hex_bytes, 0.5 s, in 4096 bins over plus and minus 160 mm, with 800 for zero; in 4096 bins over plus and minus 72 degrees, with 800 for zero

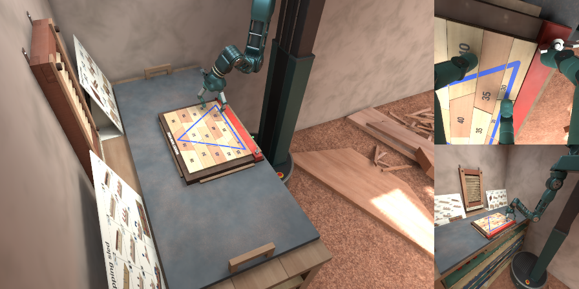R -5 790 1013, 1 100 0, 99 -1 12, 82, tips 0 -47 152, 46 27 153, -41 24 153. Base. Camera 872, 0 72 69, 100 -1 0

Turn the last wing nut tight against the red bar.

9D88AD80B8008008007AA8008008007DB7EB7F1800800800800800800
